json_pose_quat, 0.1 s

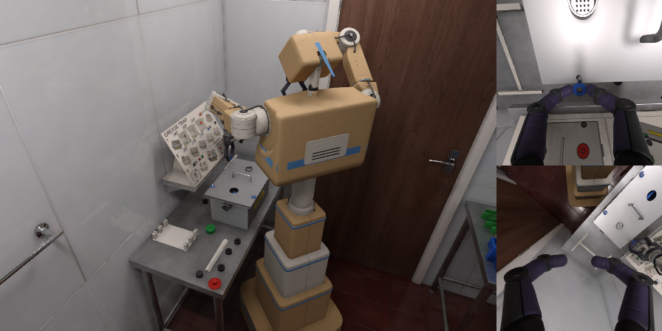R 349 -118 578, 0 0 -100, 9 100 0, 33, tips 0 -25 130, 0 24 130. L 470 188 236, 0 0 -100, -71 70 0, 18, tips 0 18 146, 0 -17 147. Base. Camera -958 675 1173, 77 -32 -55, -38 -92 0
{"right": {"position": [0.349, -0.118, 0.578], "rotation": [0.000, 0.044, 0.999, 0.000], "gripper": 0.033, "thumb": [0.000, -0.025, 0.130], "index": [0.000, 0.024, 0.130]}, "left": {"position": [0.470, 0.188, 0.236], "rotation": [0.002, 0.385, -0.923, -0.001], "gripper": 0.018, "thumb": [0.000, 0.018, 0.146], "index": [0.000, -0.017, 0.147]}, "base": [0.000, 0.000, 0.000]}

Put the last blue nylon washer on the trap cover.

{"right": {"rotation": [0.000, 0.044, 0.999, -0.001], "gripper": 0.032}, "left": {"position": [0.470, 0.188, 0.231], "gripper": 0.004, "thumb": [0.000, 0.014, 0.145], "index": [0.000, -0.010, 0.145]}}
